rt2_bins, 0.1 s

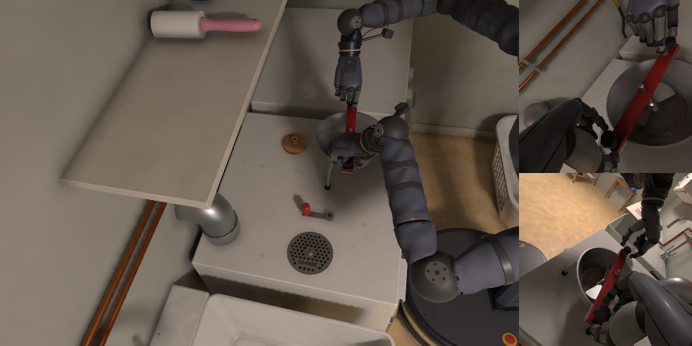R 490 -291 1021, -1 0 -100, 4 100 0, 21, tips 15 21 124, 15 72 125, 7 44 74, -10 40 66, -22 39 58. L 515 -65 1021, 0 0 -100, -84 54 0, 21, tips 15 -21 124, 15 -72 126, 6 -43 74, -10 -40 65, -21 -39 59. Base. Camera 591 599 1915, 15 -57 -81, -99 -7 -13

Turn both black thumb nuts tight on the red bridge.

0 128 129 128 128 128 168 241 128 130 128 128 126 128 128 128 128 128 128 128 128 128 128 128 128 128 127 127 170 243 128 126 128 129 130 128 128 128 128 128 128 128 128 128 128 128 128 128
